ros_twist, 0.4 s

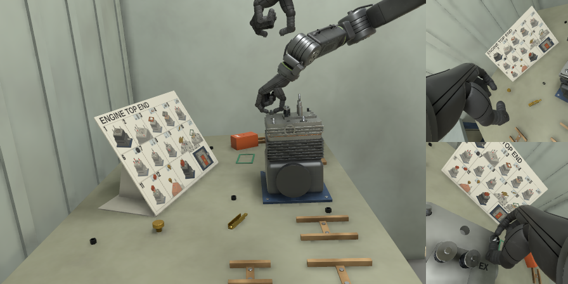R 550 1 949, 0 0 -100, 100 9 0, 7, tips 15 24 91, 16 49 92, 5 38 54, -8 35 48, -18 34 44. L 453 271 1168, 0 0 -100, -100 0 0, 14, tips 14 -21 91, 14 -58 91, 5 -37 63, -8 -33 56, -18 -33 50. Base. Camera 226 1039 1184, 43 -86 -27, -90 -42 -8

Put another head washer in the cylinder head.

right_twist: {linear: {x: 0.000, y: 0.000, z: -0.002}, angular: {x: 0.00, y: 0.00, z: 0.00}}
right_gripper: {position: 0.000}
right_thumb: {thumb_x: 0.000, thumb_y: 0.000, thumb_z: 0.000}
right_index: {index_x: 0.000, index_y: 0.000, index_z: 0.000}
right_middle: {middle_x: 0.000, middle_y: 0.000, middle_z: 0.000}
right_ring: {ring_x: 0.000, ring_y: 0.000, ring_z: 0.000}
right_little: {little_x: 0.000, little_y: 0.000, little_z: 0.000}
left_twist: {linear: {x: 0.000, y: 0.000, z: 0.000}, angular: {x: 0.00, y: 0.00, z: 0.00}}
left_gripper: {position: 0.014}
left_thumb: {thumb_x: 0.000, thumb_y: 0.000, thumb_z: 0.000}
left_index: {index_x: 0.000, index_y: 0.000, index_z: 0.000}
left_middle: {middle_x: 0.000, middle_y: 0.000, middle_z: 0.000}
left_ring: {ring_x: 0.000, ring_y: 0.000, ring_z: 0.000}
left_little: {little_x: 0.000, little_y: 0.000, little_z: 0.000}
cmd_vel: {linear: {x: 0.000, y: 0.000}, angular: {z: 0.000}}
